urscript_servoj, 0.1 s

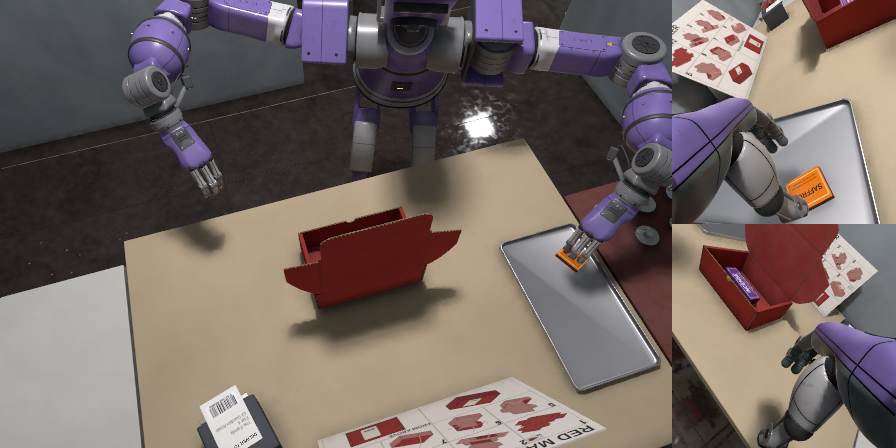R joints 71 105 -34 101 130 -66 -49, 413 -430 973, 0 0 -100, 69 72 0, 75, tips 15 2 124, 21 91 125, 4 91 125, -13 93 122. L joints 113 91 -80 100 113 -59 -41, 463 408 886, 0 0 -100, -73 68 0, 65, tips 15 -7 124, 21 -87 125, 4 -86 125, -13 -87 122. Torso joints 319. Base. Camera 1065 -63 1889, -51 -6 -86, -9 100 -2
servoj([1.2443, 1.8380, -0.5990, 1.7632, 2.2663, -1.1531, -0.8589]) # right
rq_move(56) # right
set_thumb([0.015, 0.002, 0.124]) # right
set_index([0.021, 0.091, 0.125]) # right
set_middle([0.004, 0.091, 0.125]) # right
set_ring([-0.013, 0.093, 0.122]) # right
servoj([1.9707, 1.5894, -1.4001, 1.7396, 1.9776, -1.0371, -0.7130]) # left
rq_move(83) # left
set_thumb([0.015, -0.007, 0.124]) # left
set_index([0.021, -0.087, 0.125]) # left
set_middle([0.004, -0.086, 0.125]) # left
set_ring([-0.013, -0.087, 0.122]) # left
set_torso([0.319])
set_base([0.000, 0.000, 0.0000])

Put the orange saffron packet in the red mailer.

set_ring([-0.013, 0.092, 0.122]) # right
servoj([1.9570, 1.5893, -1.4102, 1.7399, 1.9782, -1.0148, -0.7234]) # left
rq_move(82) # left
set_thumb([0.015, -0.006, 0.124]) # left
set_ring([-0.013, -0.088, 0.122]) # left
